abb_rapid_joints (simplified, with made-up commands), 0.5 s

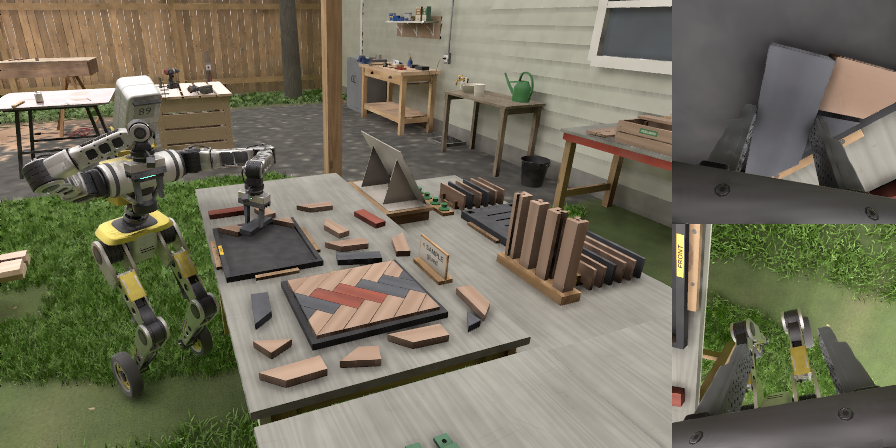R joints 120 35 -84 98 -61 109 -111, 382 -131 237, 0 0 -100, 0 -100 0, 60. L joints 93 48 -86 99 -82 98 -21, 439 216 51, -10 -3 -99, -95 -30 10, 48. Torso joints 281. Base. Camera 1727 -748 749, -61 68 -41, 74 67 -1
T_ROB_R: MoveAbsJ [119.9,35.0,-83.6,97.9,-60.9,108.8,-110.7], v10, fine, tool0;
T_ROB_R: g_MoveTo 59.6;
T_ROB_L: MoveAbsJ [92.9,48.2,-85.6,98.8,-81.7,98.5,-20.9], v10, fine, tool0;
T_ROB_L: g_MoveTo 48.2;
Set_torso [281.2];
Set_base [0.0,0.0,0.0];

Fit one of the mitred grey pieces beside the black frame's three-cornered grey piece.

T_ROB_L: MoveAbsJ [91.5,49.1,-85.9,99.9,-82.4,97.1,-21.1], v30, fine, tool0;
T_ROB_L: g_MoveTo 63.2;
Set_base [0.2,0.0,0.0];
